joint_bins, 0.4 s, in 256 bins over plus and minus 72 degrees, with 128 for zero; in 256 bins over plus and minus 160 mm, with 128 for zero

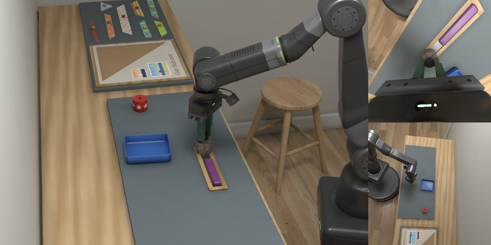R joints -5 26 86 0 68 30, 522 -21 81, 0 0 -100, 41 91 0, 25. Torso joints 349. Camera 406 1425 1047, 10 -84 -54, -99 -13 1

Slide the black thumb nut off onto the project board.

128 128 128 128 129 43 0 128
